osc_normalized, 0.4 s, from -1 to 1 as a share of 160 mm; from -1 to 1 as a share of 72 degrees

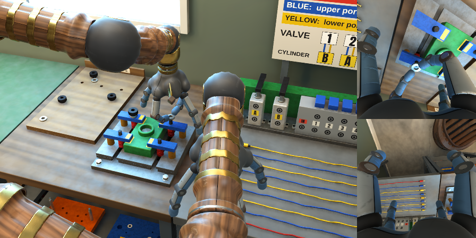R 620 -163 223, 0 0 -100, 0 100 0, 195, tips 0 -110 179, 109 0 179, 0 109 179, -109 0 179. L 659 300 111, 0 0 -100, -86 -51 0, 21, tips 0 20 162, 121 0 174, 0 -20 163, -121 0 174. Base. Camera 328 -757 952, 25 75 -61, 94 -34 -3

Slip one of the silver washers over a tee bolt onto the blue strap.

[0.000, 0.000, 0.000, 0.000, 0.000, 0.000, -1.00, 0.000, 0.000, 0.000, 0.000, 0.000, 0.000, 0.000, 0.000, 0.000, 0.000, 0.000, 0.000, 0.002, 0.011, -0.007, 0.000, 0.000, 0.000, 0.94, 0.000, 0.000, 0.000, 0.000, 0.000, 0.000, 0.000, 0.000, 0.000, 0.000, 0.000, 0.000, 0.000, 0.000, 0.000]
